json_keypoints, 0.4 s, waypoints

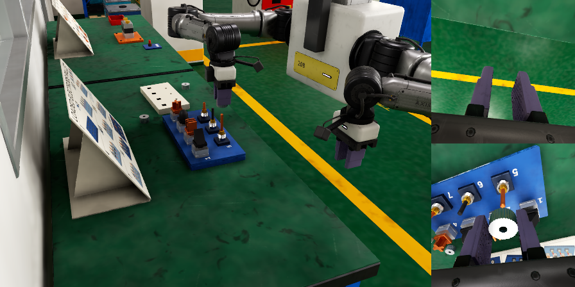R 433 2 174, 0 0 -100, 28 96 0, 33. L 321 390 150, 0 0 -100, -14 -99 0, 27. Base. Camera 951 906 630, -42 -76 -51, -88 48 0
{"right": {"points": [432.9, 2.4, 293.9, 425.4, -23.3, 173.9, 440.3, 27.7, 173.8]}, "left": {"points": [322.0, 390.3, 270.3, 318.2, 366.8, 150.4, 324.7, 412.9, 150.2]}, "base": [0.0, 0.0, 0.000]}

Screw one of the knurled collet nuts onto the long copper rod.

{"right": {"points": [432.4, 1.6, 259.5, 429.6, -8.2, 139.6, 435.2, 11.0, 139.5]}, "left": {"points": [322.1, 390.2, 270.4, 318.3, 366.7, 150.5, 324.8, 412.8, 150.3]}}
